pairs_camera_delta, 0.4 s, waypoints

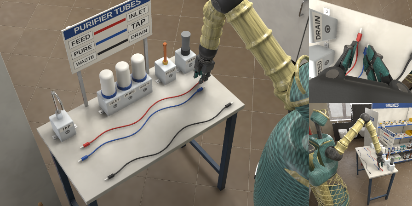R 226 -128 2218, -5 50 86, 56 73 -39, 29. Camera 1707, -3 -64 -77

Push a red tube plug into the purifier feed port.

position x=-9 y=+11 z=+53 rotation rx=-7.8 ry=+6.6 rz=-4.3
